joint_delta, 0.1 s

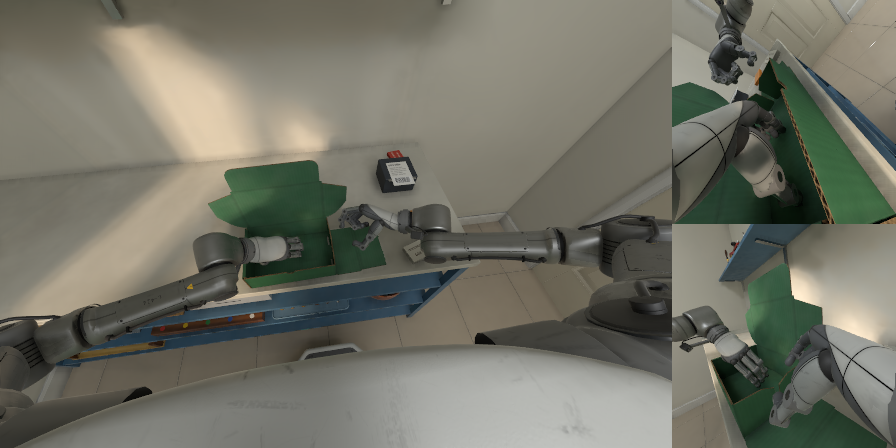R joints 30 63 -74 120 38 5 57, 459 -89 907, -20 76 -62, 81 49 33, 29, tips 14 19 123, 17 80 123, 7 47 80, -11 44 71. L joints 23 52 -65 125 28 -41 -11, 464 111 818, 35 -2 -94, -10 99 -6, 91, tips 10 4 133, 24 -103 136, 7 -103 135, -11 -105 131. Torso joints 792. Base. Head -8 56. Camera 121 -10 1478, 55 -8 -83, -14 -99 0

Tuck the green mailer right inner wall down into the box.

R583527403477468546480499t500501500i500502500m500500500r500500500 L496494498485499503499485t500496501i501501500m500500500r500500500 T499 B500500500 E500499
